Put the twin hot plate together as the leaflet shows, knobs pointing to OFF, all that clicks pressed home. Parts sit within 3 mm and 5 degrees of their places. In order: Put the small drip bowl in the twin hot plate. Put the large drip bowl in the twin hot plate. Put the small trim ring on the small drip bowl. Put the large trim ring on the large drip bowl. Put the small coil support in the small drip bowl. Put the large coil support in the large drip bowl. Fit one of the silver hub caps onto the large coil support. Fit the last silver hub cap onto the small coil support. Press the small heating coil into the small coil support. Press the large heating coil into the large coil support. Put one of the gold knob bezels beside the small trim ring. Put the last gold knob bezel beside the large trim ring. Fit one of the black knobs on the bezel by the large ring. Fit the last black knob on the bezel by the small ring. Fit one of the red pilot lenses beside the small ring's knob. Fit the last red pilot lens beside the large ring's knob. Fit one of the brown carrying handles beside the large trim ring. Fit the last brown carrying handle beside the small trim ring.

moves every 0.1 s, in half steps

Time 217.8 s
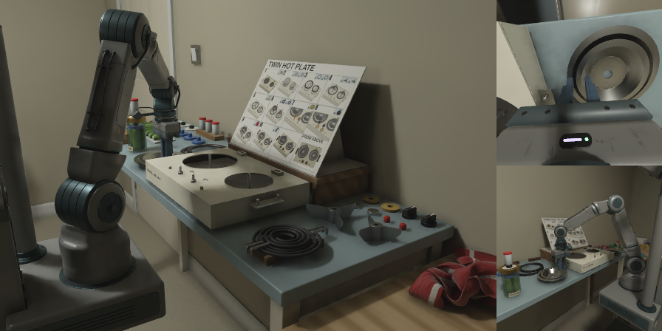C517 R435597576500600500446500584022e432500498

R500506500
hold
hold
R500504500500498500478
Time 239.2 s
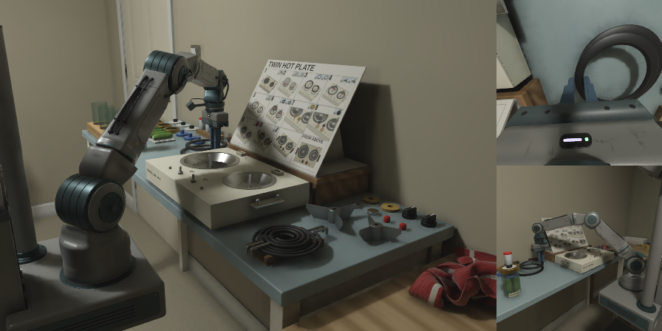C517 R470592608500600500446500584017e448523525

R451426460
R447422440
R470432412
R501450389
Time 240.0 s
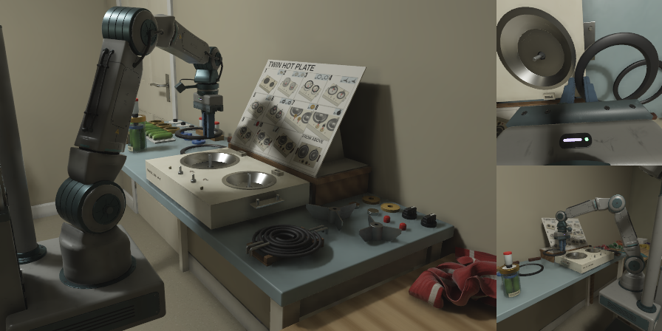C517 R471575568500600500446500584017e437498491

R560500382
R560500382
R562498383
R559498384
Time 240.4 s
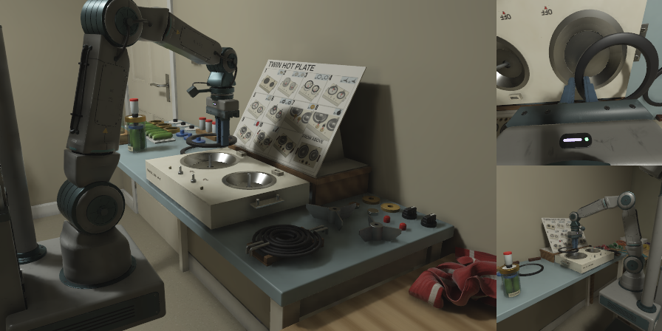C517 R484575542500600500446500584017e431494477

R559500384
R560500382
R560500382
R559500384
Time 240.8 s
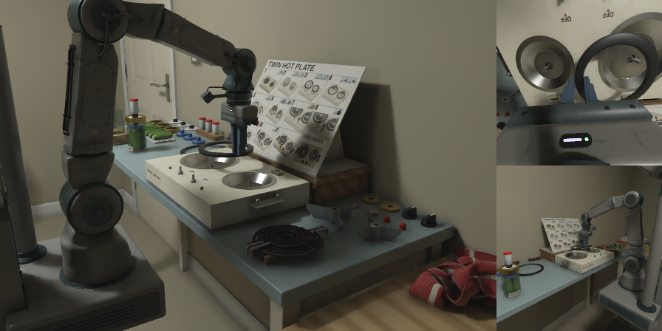C517 R496575517500600500446500584017e427492469

R559502384
R558504386500500500500
R553508397
R545512413
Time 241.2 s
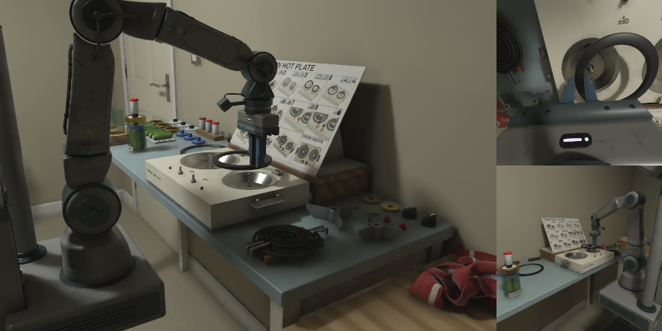C517 R508576494500600501446500584017e428492466

R530520439
R518522464
R507516486
hold
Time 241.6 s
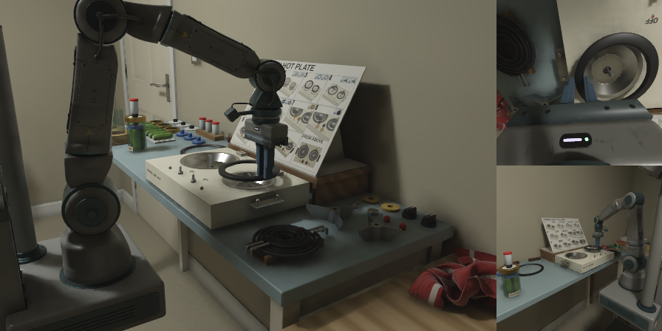C517 R511580487500600500446500584017e431492466

hold
hold
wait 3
R500510500
R500520500499500502500
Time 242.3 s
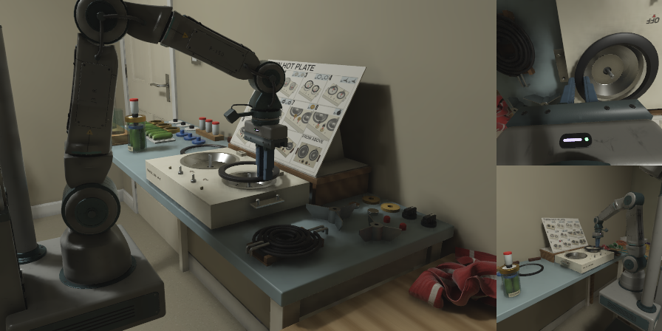C517 R511581487500600500446500584017e431492466

R500522500
R499518502
R499514502
R500510500
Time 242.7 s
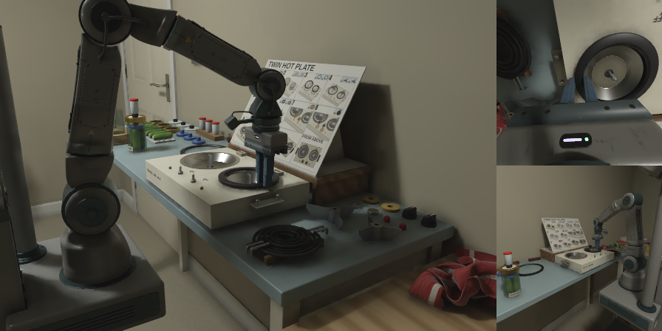C517 R511585487500600499446500584017e433493467

hold
R500502500
R500500500
hold
R500500500498500499510
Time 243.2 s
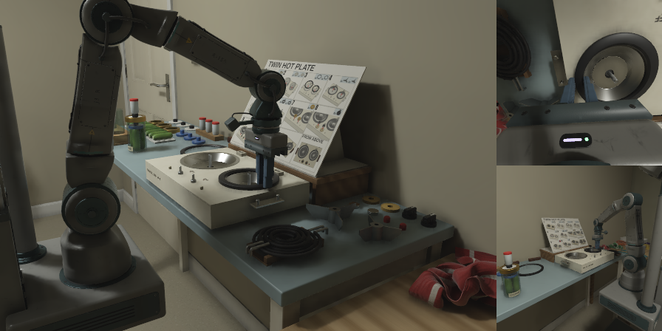C517 R511585487500600499446500584017e433493467

R500500500498500499508
hold
hold
hold
hold
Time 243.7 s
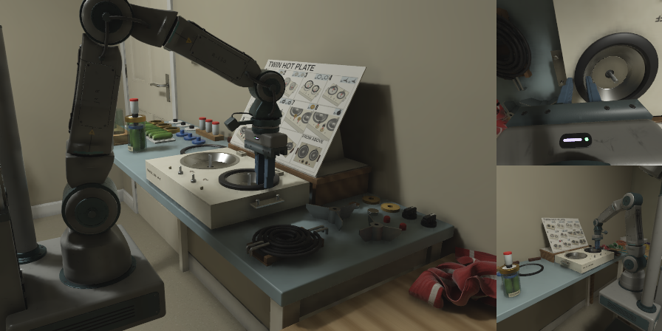C517 R511585487500600499446501584025e433493467

R500488500500500500506
R499476502
R495464520
R487458540
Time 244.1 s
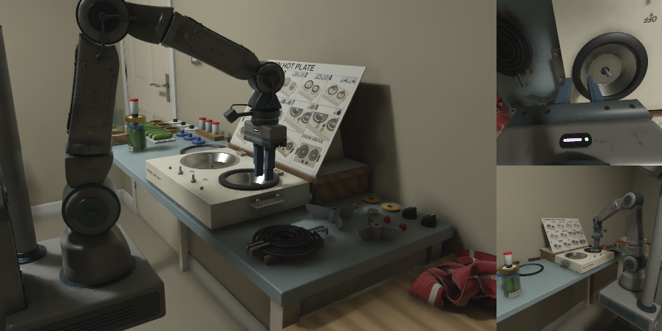C517 R510580490500600499446501584031e431493466

R477464574
R468476598
R464488614
R461494619
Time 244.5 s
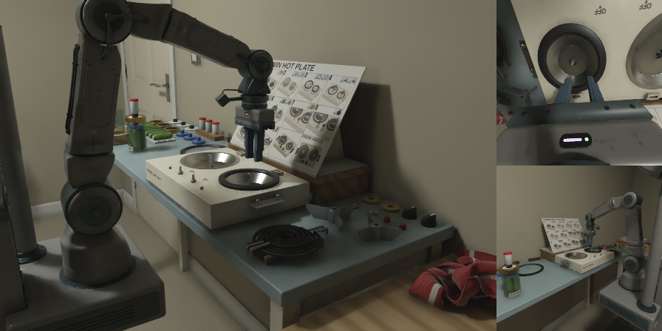C517 R504575511500600499446501584031e430493469

R462498622
R462500622
R461500621
R461500621
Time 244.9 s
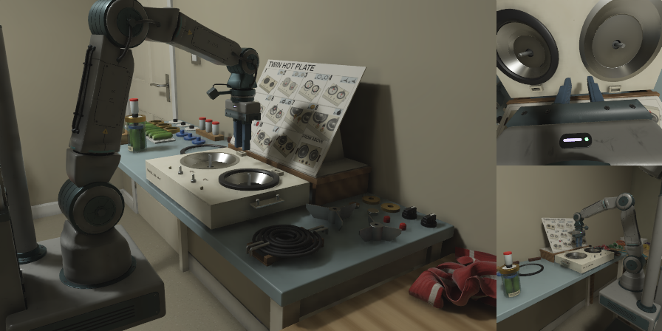C517 R495575537500600498446501584031e435494477

R461502621503500499500
R463502620
R461500619
R461500621
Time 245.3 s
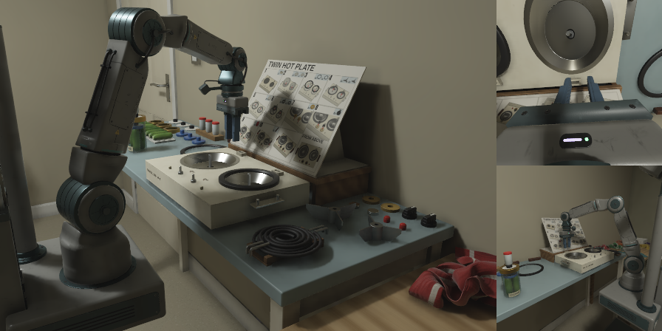C517 R488575563500600499446501584031e441499489

R461500621
R462502622
R463506620
R461514619
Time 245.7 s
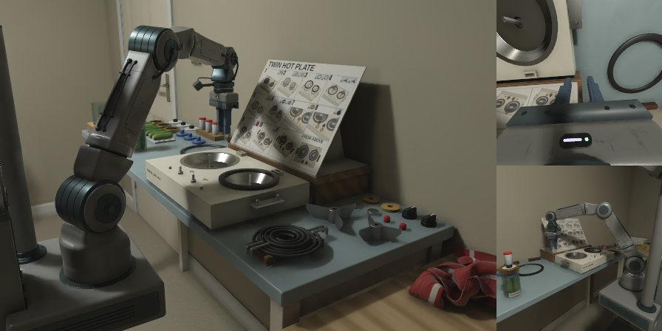C517 R480575589500600499446501584031e446508507

R464532614
R468552602
R476570575
R485574544
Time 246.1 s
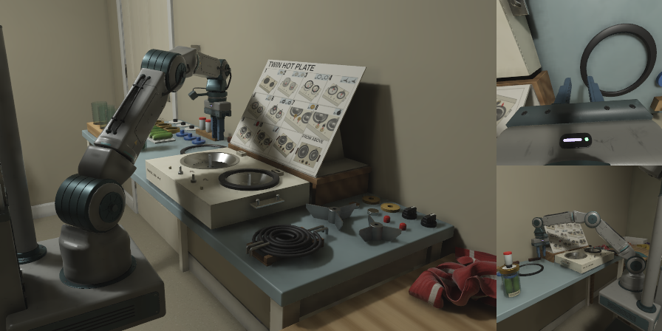C517 R473587609500600499446501584031e447522524

R495564520
R498546508
R499524502
hold
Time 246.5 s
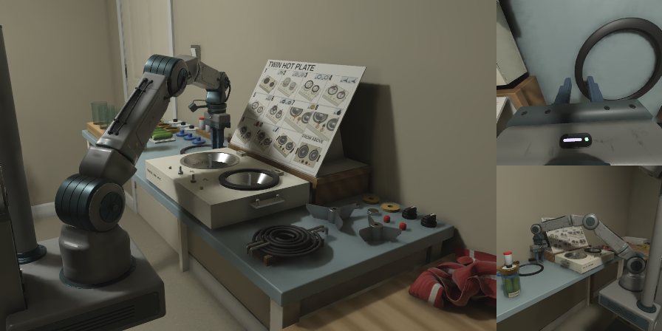C517 R473596610500600499446500584031e447525528

hold
hold
hold
R499510497
R498520495
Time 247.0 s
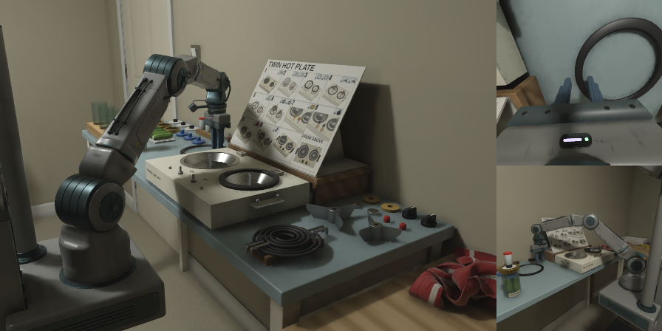C517 R473596610500600500446500584031e447525527

R497524496
R499520497
R500516500
R500512500
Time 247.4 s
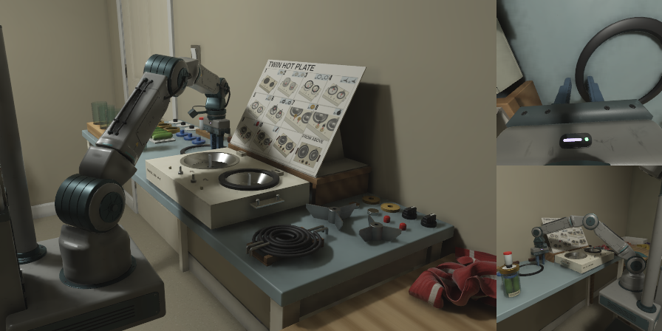C517 R473601610500600500446500584031e448525527

hold
hold
hold
hold
R500500500500500500470
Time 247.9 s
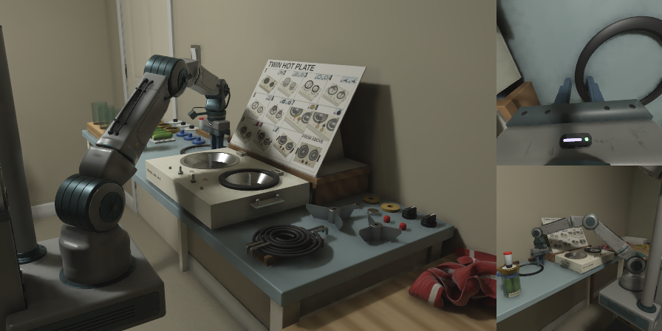C517 R473602610500600500446500584031e448526528

hold
hold
hold
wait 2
R501486498
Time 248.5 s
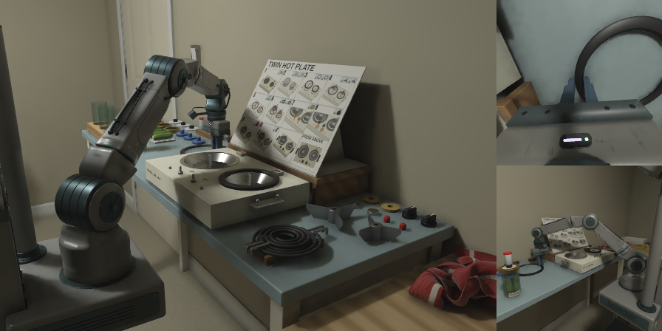C517 R473602610500600500446500584016e448526528

R497470496
R485454490
R469446478
R451434463
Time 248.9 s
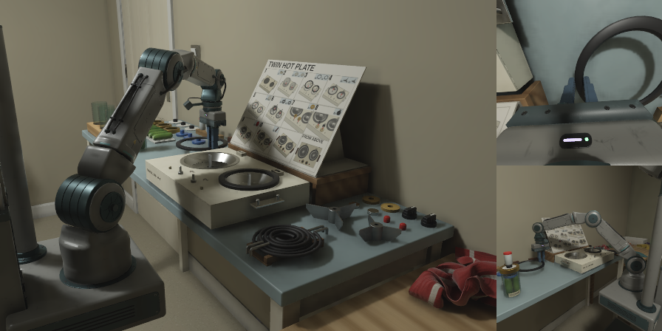C517 R468592607500600500446500584016e445521524

R445426444
R462434419
R489450396
R515468383
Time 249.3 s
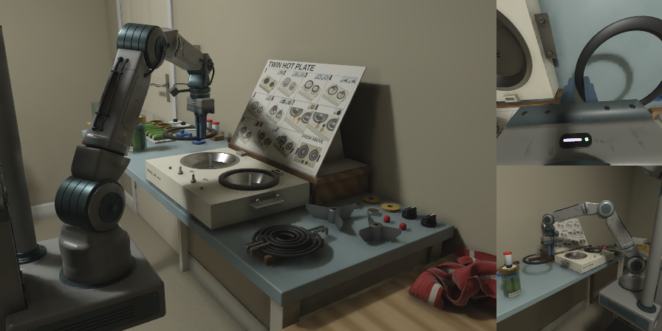C517 R462579589500600500446500584016e438506508

R531482382
R542492383
R547496383
R548498385
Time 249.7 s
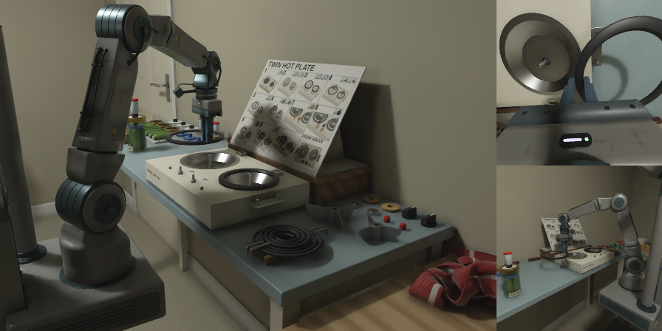C517 R470578563500600500446500584016e434497489

R547500387
R547500385500500500500
R546500389
R542502400
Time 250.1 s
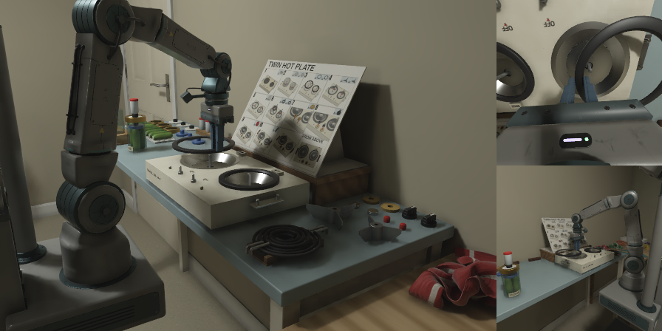C517 R480578539500600500446500584016e428493475

R535504415
R526506439
R517508461
R508508484
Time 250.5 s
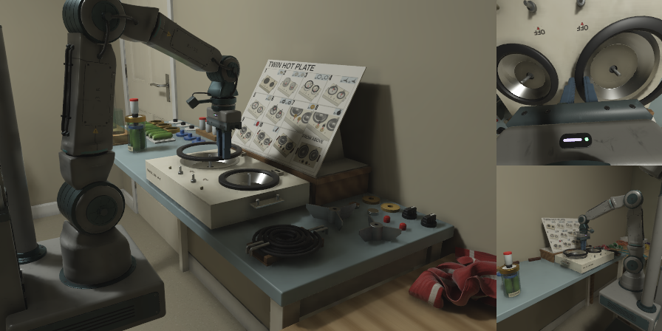C517 R485580528500600500446500584016e425492470

hold
hold
hold
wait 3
R500508500499500502500
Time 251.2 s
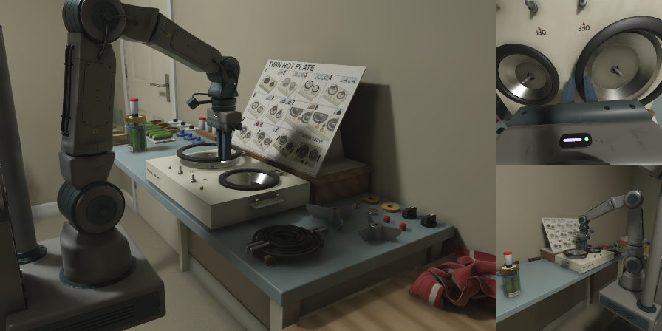C517 R485580528500600500446500584016e425492470

R500518500
R502522501
R500520500
R500514500
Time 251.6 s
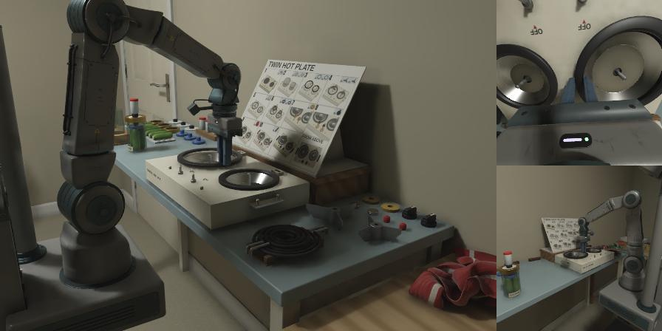C517 R485584528500600499446500584016e427492471

R500510500
hold
hold
hold
R500500500500500500510
